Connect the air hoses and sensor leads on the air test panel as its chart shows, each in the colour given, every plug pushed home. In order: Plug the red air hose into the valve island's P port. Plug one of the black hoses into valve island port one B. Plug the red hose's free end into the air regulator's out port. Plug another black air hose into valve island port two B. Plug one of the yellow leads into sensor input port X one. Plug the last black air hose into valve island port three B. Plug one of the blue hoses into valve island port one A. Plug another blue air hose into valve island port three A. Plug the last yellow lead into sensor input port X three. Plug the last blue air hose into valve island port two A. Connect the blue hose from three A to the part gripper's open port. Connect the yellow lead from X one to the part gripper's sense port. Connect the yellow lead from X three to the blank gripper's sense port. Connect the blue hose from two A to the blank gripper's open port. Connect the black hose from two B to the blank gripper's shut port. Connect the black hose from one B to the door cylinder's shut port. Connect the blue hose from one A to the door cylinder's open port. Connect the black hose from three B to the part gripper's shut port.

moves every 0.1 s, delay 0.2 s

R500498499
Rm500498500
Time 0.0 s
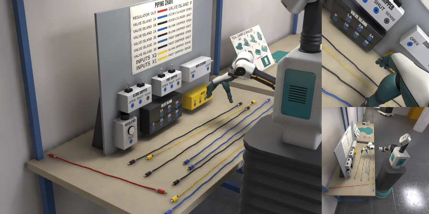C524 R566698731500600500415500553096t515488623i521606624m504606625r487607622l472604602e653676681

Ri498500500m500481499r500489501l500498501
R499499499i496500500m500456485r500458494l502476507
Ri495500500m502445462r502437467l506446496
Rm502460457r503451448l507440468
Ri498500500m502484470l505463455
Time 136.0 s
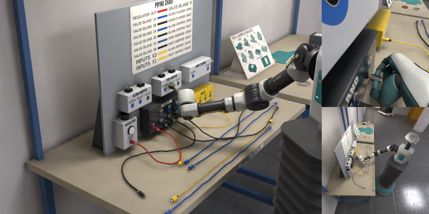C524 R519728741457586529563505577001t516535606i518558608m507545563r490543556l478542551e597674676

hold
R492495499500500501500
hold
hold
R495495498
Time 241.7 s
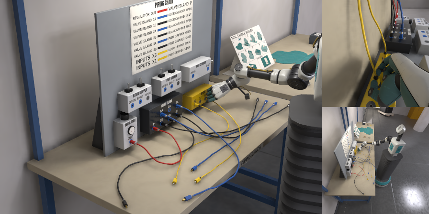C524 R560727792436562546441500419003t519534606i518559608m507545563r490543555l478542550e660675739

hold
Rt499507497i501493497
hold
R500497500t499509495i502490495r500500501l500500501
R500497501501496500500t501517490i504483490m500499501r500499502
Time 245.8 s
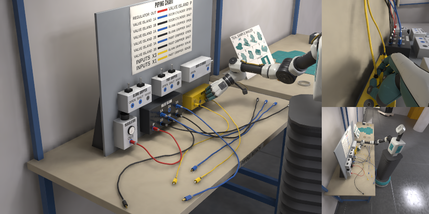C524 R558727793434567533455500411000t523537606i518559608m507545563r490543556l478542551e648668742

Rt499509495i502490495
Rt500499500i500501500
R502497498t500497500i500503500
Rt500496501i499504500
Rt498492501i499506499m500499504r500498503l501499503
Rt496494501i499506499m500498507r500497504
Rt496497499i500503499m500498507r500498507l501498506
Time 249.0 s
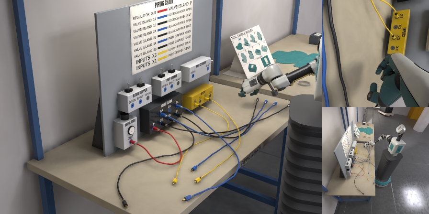C524 R615724800502574567401512489011t517528606i517566607m507543574r490540566l479539559e705649748

R523498497504518508500
R525500498503518507500
R528501500502519504500
R532504502500520502500
R533505502499521500500
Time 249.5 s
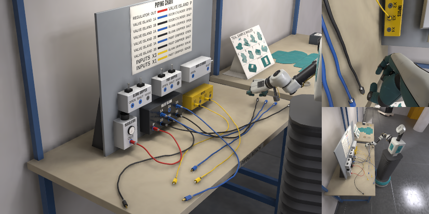C524 R627724800514571569402501519011t517528606i517566607m507543574r490540566l479539559e708641750

R534505503499521500500
R532505503499520499500
R529504503500518499500
R523503502500514499500
R515501501500510500500
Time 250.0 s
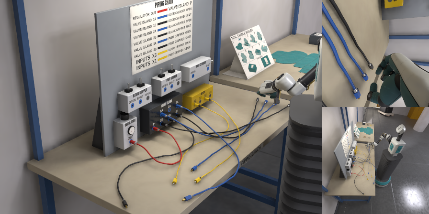C524 R644727801534572560413499550011t517528606i517566607m507543574r490540566l479539559e710641749

R509500501500506500500
hold
R501498500500501499500
hold
hold
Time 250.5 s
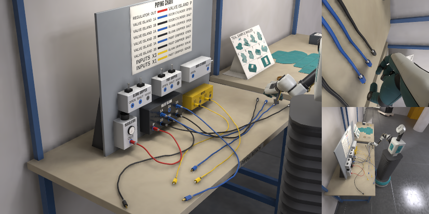C524 R652729802543572554422499563011t517528606i517566607m507543574r490540566l479539559e712643747

hold
hold
R498498499
R497499500
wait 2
R499498499
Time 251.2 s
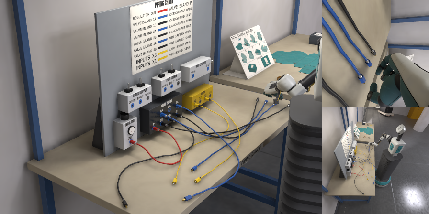C524 R651728802544572554422500563011t517528606i517566607m507543574r490540566l479539559e712644747

hold
Rt500501500i500499500
R500500500499500501500
R501504501497500503500t500504499i500496499m500500499r500500499l500500499
R503509502495500505500t500501500i500499500m499500500r499500500l500499500
R505514503492499506500t500503499i500497499m500500499r500500499l500500499
R505515503493499506500t500499500i500499500m500500501r500500501l500500501
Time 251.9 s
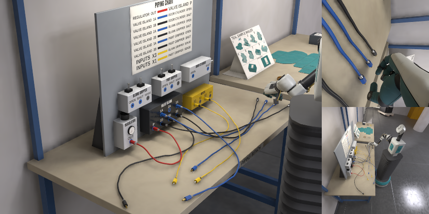C524 R651729803543573553422500563009t518530606i518565607m507543573r490540566l479539559e712644747

R503514503495499504500t500503499i500496499m500500499r500500499l500500499
R500512500t500499501i500501501m500500501r500500501l500500501
R499508499
hold
R499500499
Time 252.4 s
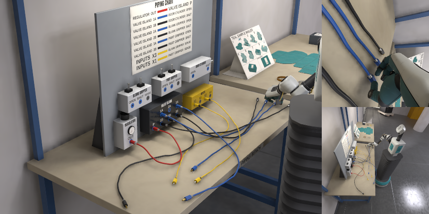C524 R653737804537581546422500562005t518532605i518562607m506543573r490540565l478539559e714647745

hold
Rt500505500i500495500
hold
Ri501495500
Rt500498499i500499499
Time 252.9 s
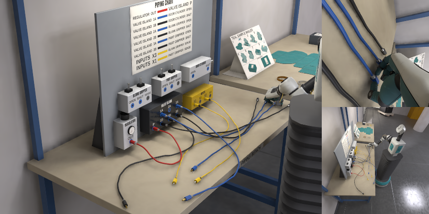C524 R653738804536581546422500562006t517531606i518563608m506543574r490540566l478539560e714650742

Rt501501498i501497498m500500499r500500499l501500499
Rt501504497i501494496m500500497r500500497l501500497
Rt501506497
Rt501507497i501493497m500500497r500500497l501500497
Rm500500497r500500497l501500498
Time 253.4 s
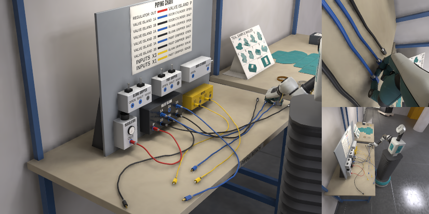C524 R653738804536581546422500562003t518533606i518560607m507543572r490540564l479539558e714650742

Rm500500497r500500497l500500498
Rm500500497r500500497l500500498
hold
R500498501m500500497r500501497l500501498
R501497504
R504497509
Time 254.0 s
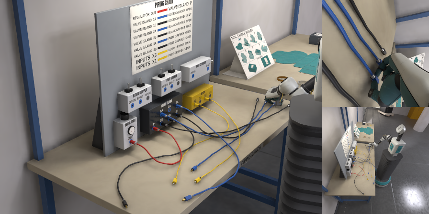C524 R653738804536581546422500562003t518533606i518560608m507543567r490540559l479539554e714650742

R508497515500499500500t500507497m500501498r499501498l500501498
R510497519
R511497521500498500500
R509498518m500501499r500502499l500501500
R506499514r500501500
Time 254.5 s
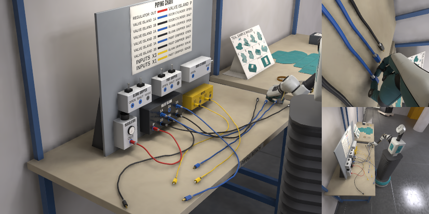C524 R656738810536581547421500561004t518533606i518559608m507544563r490541556l478541551e713645746

R503499507t500503499i500497499
R501498502t500499500i500501500m500499501r500499500l500499500
Rt500497500i500502500
Rt500495501i499505500
Rt500496500i499506500m500500503r500499502l501499502
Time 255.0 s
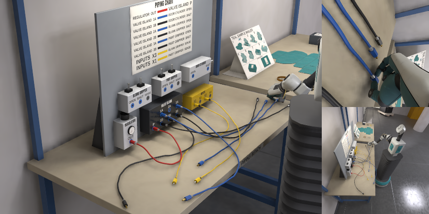C524 R659738815535581547420500560004t518533606i518560608m507544563r490542556l478541551e712644747

Rm500500506r500499504l501498503
Rm500499507r500499507l501499505
Rm500500506
R498494498504499497500m500500504r500500504l500500502
R497487495510499492500m500500503r500500502l500500502
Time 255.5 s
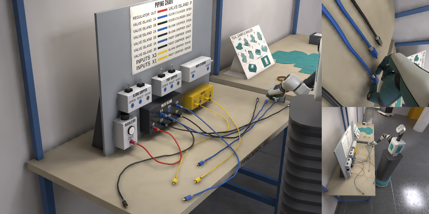C524 R659738815535581547420500560011t518528606i517566608m507543570r490540562l478539555e712644747

R496486494511500492500r500500502
R497490496r500500502l500500502
R499496499502500498500
hold
Rl501500501
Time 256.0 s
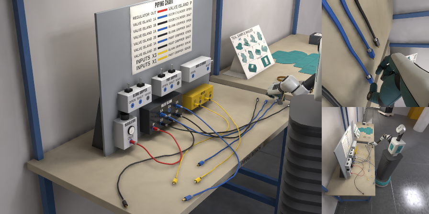C524 R658734814541572555420499560012t518528606i517566608m507543574r490540565l478539558e713647745

R498497499
R494494498
R487490497
R478483496
R471478496
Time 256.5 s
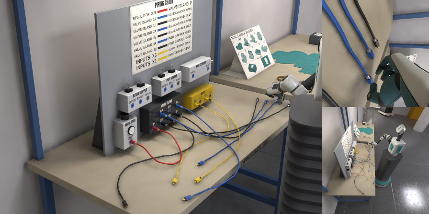C524 R657733814541572556420500560012t518528606i517566608m507543574r490540566l479539559e713647745

R467475496
R468476495
R474480496
R483486497
R492492498
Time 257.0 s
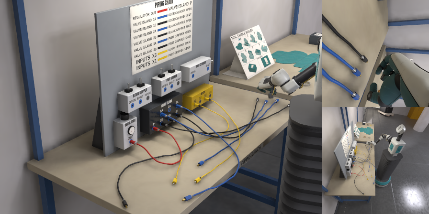C524 R643724812541572556420500560012t518528606i517566608m507543574r490540566l479539559e708645749

hold
hold
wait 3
B498504499
B491513496
B484523493
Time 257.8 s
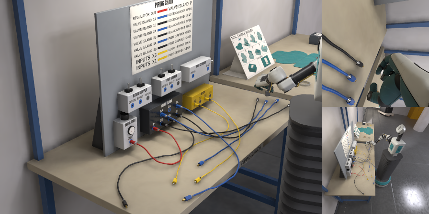C524 R640722812541572556420500560012t518528606i517566608m507543574r490540566l479539559e707646749

B481528492
B483525493
B490514496
hold
hold
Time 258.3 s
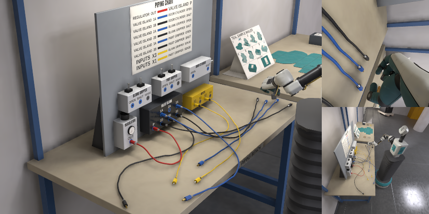C524 R648721799542572555421499561012t518528606i517566608m507543574r490540566l479539559e713645737

hold
hold
hold
hold
hold
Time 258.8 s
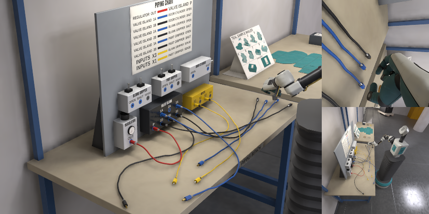C524 R648723801543572554421500562012t518528606i517566608m507543574r490540566l479539559e713646735

hold
hold
hold
R502500503
R505502507500499500500
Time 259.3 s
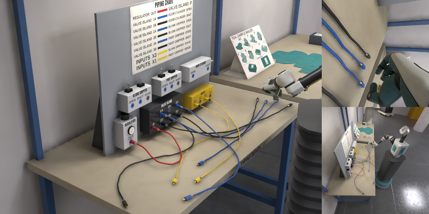C524 R649722799543572555421500562012t518528606i517566608m507543574r490540566l479539559e713646735

R510506515500498500500
R514509520500498500500
R516511524500498500500
R514510523500497500500
R512508519
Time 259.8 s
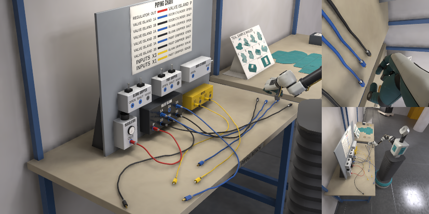C524 R652724805542572555420500560012t518528606i517566608m507543574r490540566l479539559e713646735

R508505513500498500500
R504502506
hold
R500498499
hold
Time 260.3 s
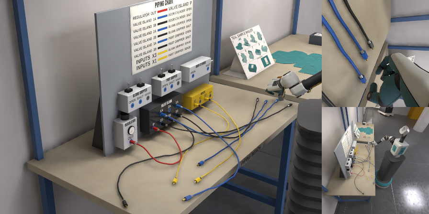C524 R657729813540572556418500558012t518528606i517566608m507543574r490540566l479539559e714651733

hold
R500502500
R500507501501500500500
R501513502
R502517502
R501517501
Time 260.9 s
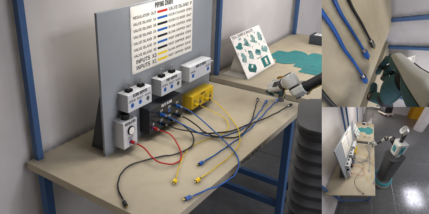C524 R657731814540572557418500558012t518528606i517566608m507543574r490540566l479539559e713654731

R500514499
R499509499
R499506499
R499503499
hold
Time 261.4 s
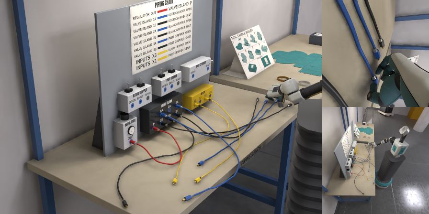C524 R658738814540572557418500558012t518528606i517566608m507543574r490540566l479539559e711664725

hold
R500500499500500499500t501505500i501495500
hold
Ri501495500
Ri500495500
Ri500495500
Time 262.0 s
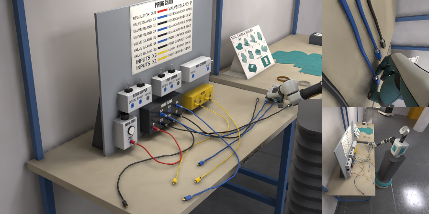C524 R657739814540571557418500557007t517531606i518563608m507543574r490540566l479539559e710666725

Rt500497500i500499500
Rt500505497i501494496m500500499r500500499l500500499
Rt502513493i503487492m500500497r500500497l500500497
Rt502518491i503483490
Rt502516492i503484491m500500497r500500497l501500497
Rt502517492i502483491m500500497r500500497
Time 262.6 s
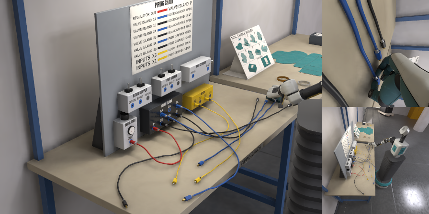C524 R657739814540571557418500557003t518533605i519560606m507543573r490540565l479539558e710666725

Rt502517491m500500497r500500497l501501498
Ri503483490m500500497r500500497l500500498
Rm500500497r500500497l500500498
hold
Rm500500497r500501498l500501498
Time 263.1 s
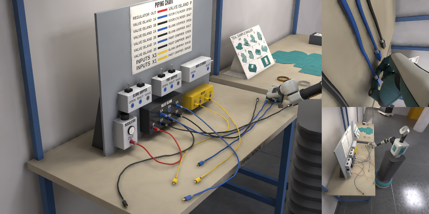C524 R657739814540572557418500557001t518535605i519559607m507543568r490540560l479540554e710666725

R501497499
R501494499
R499487498m500501499r499501499l500501499
R494481495499500499500t501513493i503485492m500501499
R487478488497499497500t500509495i502490494m500501498r500501498l500501499
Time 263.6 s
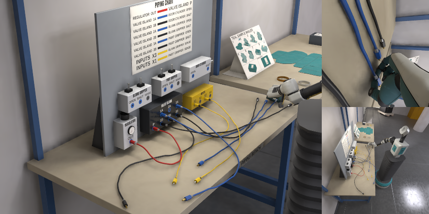C524 R658738814540572557418500558001t518535606i519559607m507543564r490541557l479541552e710665725

R478478481494498495500t500506497i502492496m500501498r500501499
R468482474492496493500m500501499r500502499
R460487468490494492500t500509495i501490495
R453492464489492493500t500507496i501492496
R449495463488490494500m500500501
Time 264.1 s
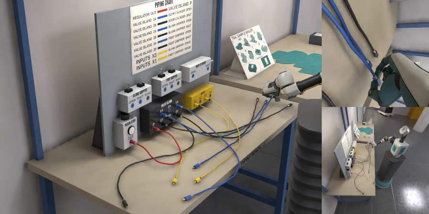C524 R649730807543573553416510554002t518534606i519558607m507545562r490543556l478542551e712657730

R447497464489489495500
R446497464490487496500
R446496465491486498500
R446495465491485499500
R447492467492485499500
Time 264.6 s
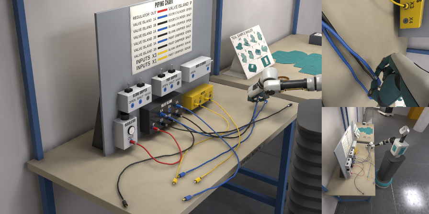C524 R625728789541578547410526535002t518534606i519558608m507545563r490543556l478542551e699673724

R447490467492485500500
R447488466493484501500
R447487466494484502500
R448486466495483502500
R449486466495483503500t501508496
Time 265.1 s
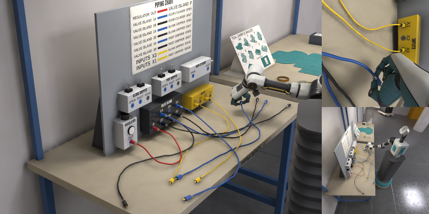C524 R599725773529584546405529508002t518534606i519558608m507545563r490543556l478542551e679685715

R448487465496482503500t501510495i501490494
R449487466497482504500t501512494i502488493
R450485466497482504500t502514492i503486491
R452482465498482505500t502516491i502485490
R453479465498482505500t503517490i501484489
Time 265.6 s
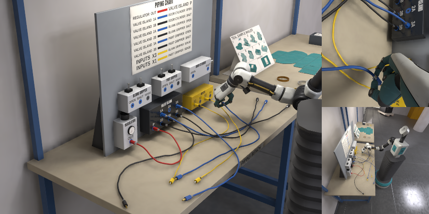C524 R574719757512588546405524479002t518534606i522558607m507545563r490543556l478542551e658689705

R454477464499482506500
R454477464500482506500
R456481463500481507500
R457487463501481507500
R458492463501481508500
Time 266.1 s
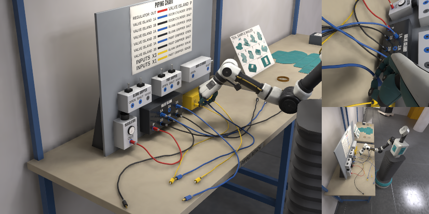C524 R550710741490589545414516451001t519535605i518558607m507545563r490543556l478542551e640686696

R459497464502482508500
R461501466502482508500
R464506473502485507500
R468508482501488506500
R472511494501492504500
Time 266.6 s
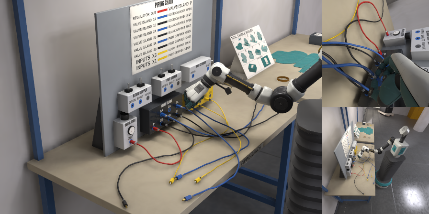C524 R529709724467585541432508427001t519535605i518558607m507545563r490543556l478542551e628682687

R476511502500495503500
R481511508
R486509509
R490507507
R494504504
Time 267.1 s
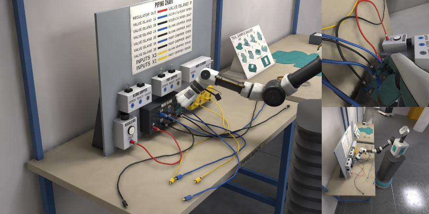C524 R517715723458583537439505421001t519535605i518558607m507545563r490543556l478542551e619675688

R497501502t501515492
Rt500513493i503486491
Rt500509496i502490494m500500499
Rt499506498i501493496
hold
